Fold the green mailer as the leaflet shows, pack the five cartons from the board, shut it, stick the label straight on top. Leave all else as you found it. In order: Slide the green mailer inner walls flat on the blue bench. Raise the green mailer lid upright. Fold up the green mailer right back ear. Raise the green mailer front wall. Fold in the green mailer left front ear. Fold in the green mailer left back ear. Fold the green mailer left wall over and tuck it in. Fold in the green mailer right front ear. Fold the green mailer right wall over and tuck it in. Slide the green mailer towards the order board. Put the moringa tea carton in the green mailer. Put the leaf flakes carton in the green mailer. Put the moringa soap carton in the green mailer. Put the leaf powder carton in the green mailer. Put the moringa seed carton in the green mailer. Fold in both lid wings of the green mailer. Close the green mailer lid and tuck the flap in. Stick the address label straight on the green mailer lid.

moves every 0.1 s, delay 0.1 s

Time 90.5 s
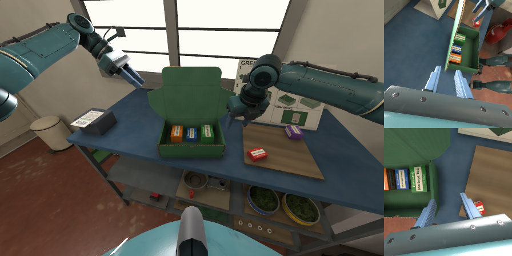C539 R542575346495596526598500520055e605533295 L451547373565576500499500400032e403525302 E500540

R562502506497477498500
R563502512498473497500
R562503515498471497500
R562502517497470497500e507501489
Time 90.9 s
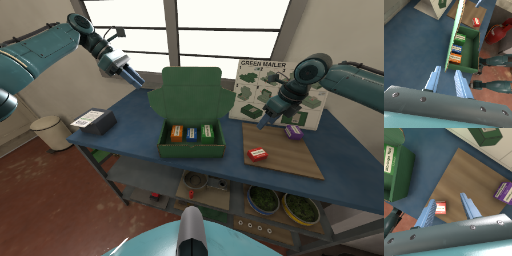C539 R570576349489597520585499553055e619536280 L451547373564576500499500400032e403524302 E500540

R563502517497469497500e502498496
R562502516498469497500e498498503
R561502516498470497500e493498510
R557501516498472497500
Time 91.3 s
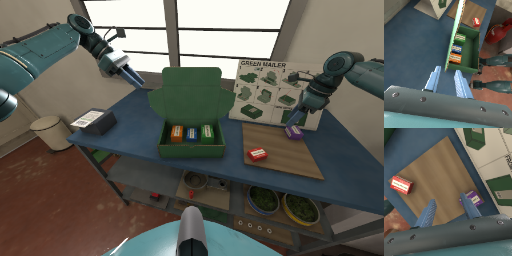C539 R597577357485598510552499586055e620536278 L451547373564576500499500400032e402525302 E500540

R553501515498473496500
R538500511499481497500
R517500505500491498500
hold
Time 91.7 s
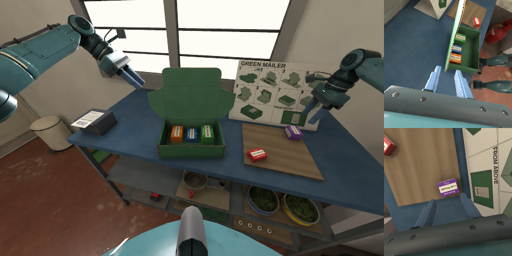C539 R616578362485599503522500598055e614535286 L451548373564577500499500400032e402525302 E500540

R499500500500500499500
R499500500500501499525
R498507501500500500500
R495519502500499500500
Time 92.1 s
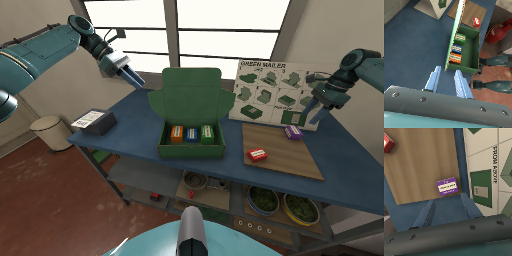C539 R616578362486599503521500598062e614535287 L451548373564576500499500400032e402525302 E500540

R492527503500498500500
R492529503500498500500
R493526502
R495522501
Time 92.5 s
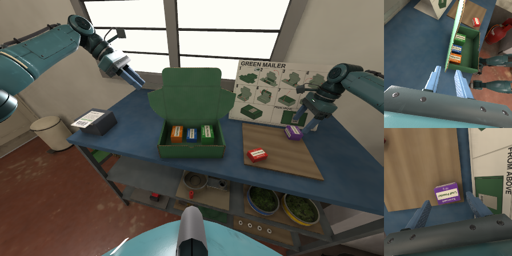C539 R613590363486599503519500598080e613539287 L451548373564576500499500400032e402525302 E500540

R497519501
R497519500
R498514500
R500506500
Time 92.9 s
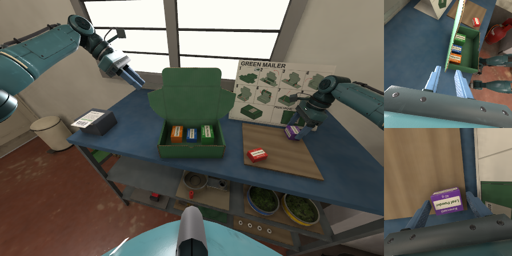C539 R612598363486599503519500598080e613543287 L451548373564576500499500400032e402525302 E500540

hold
hold
R499500500500500500467
hold
hold
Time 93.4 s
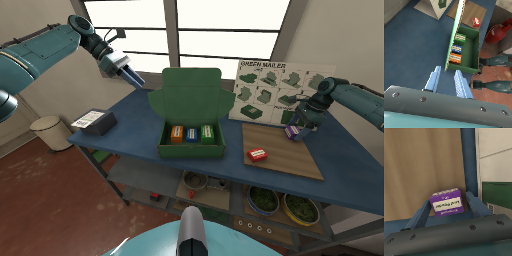C539 R612599363486599503519500598076e613544287 L451548373564576500499500400032e402525302 E500540

hold
hold
hold
R501494500
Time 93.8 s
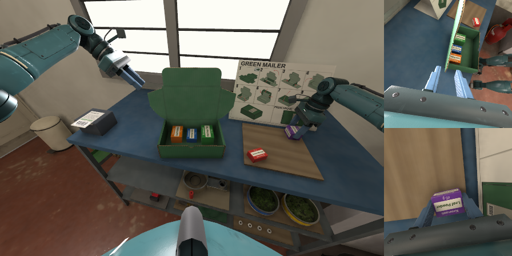C539 R612599363486599503519500598058e613544287 L451548373564576500499500400032e402525302 E500540

R501469500e501485501
R497446499500501500500e501476499
R485440496500507500500e503475495
R471451491500515500500
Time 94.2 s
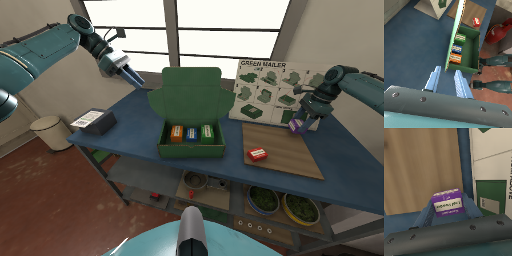C539 R611586363486599503519500598058e614538287 L451547373564576500499500400032e402525302 E500540

R455474486500524500500
R443493483500530501500
R438501482499532501500
R437503481499533501500e500498499
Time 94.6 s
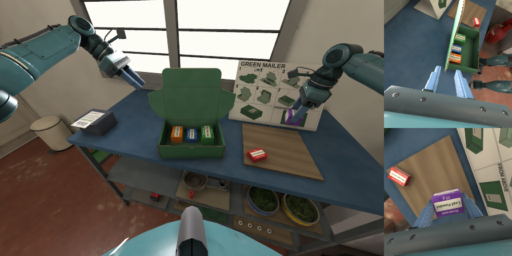C539 R593573358488599508550499586058e617535282 L451548373564576500499500400032e402525302 E500540

R436504481500533501500
R437503481500533501500
R437502482500532501500
R436503484500530501500
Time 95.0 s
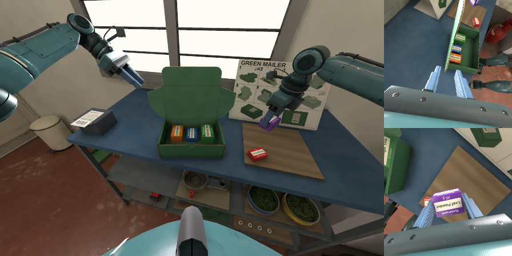C539 R566573349493599512586500552058e615533284 L451547373564576500499500400032e403524302 E500540

R435503487500525501500e469494530
R436502491500520501500e462492532
R435502494500515501500e456492532
R436503496500511500500
